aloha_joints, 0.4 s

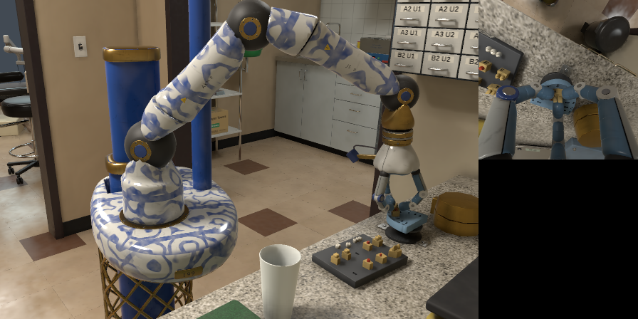R joints -56 35 10 85 -9 56 -36, 307 479 58, 6 6 -100, -26 96 4, 15, tips 0 -16 132, 13 7 133, -14 8 133. Torso joints 518. Base. Camera 995 -148 463, -88 34 -32, 35 94 1
[-0.983, 0.605, 0.179, 1.489, -0.152, 0.982, -0.630, 0.11, 0.000, -0.016, 0.132, 0.013, 0.007, 0.133, -0.014, 0.008, 0.133, 0.518, 0.000, 0.000, 0.000]

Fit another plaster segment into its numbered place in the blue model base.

[-0.983, 0.607, 0.179, 1.489, -0.152, 0.980, -0.631, 0.14, 0.000, -0.019, 0.133, 0.015, 0.009, 0.133, -0.016, 0.009, 0.133, 0.518, 0.000, 0.000, 0.000]
